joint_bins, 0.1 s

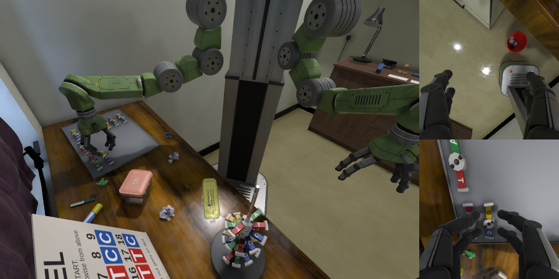R joints 49 -4 65 36 142 120 -60, 391 -536 51, 3 5 -100, -86 50 0, 30, tips 18 -23 146, 18 23 147, -18 23 147, -18 -23 146. L joints 35 -35 83 71 105 165 160, 358 389 156, 0 0 -100, 0 -100 0, 126, tips 18 74 147, 18 -74 147, -18 -74 147, -18 74 147. Torso joints 693. Base. Camera 840 27 579, -76 -19 -63, -27 96 3

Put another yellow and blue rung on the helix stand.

128 128 127 128 129 127 129 61 128 128 128 128 128 128 128 128 128 128 128 128 128 128 128 128 128 128 128 255 128 128 128 128 128 128 128 128 128 128 128 128 128 128 128 128
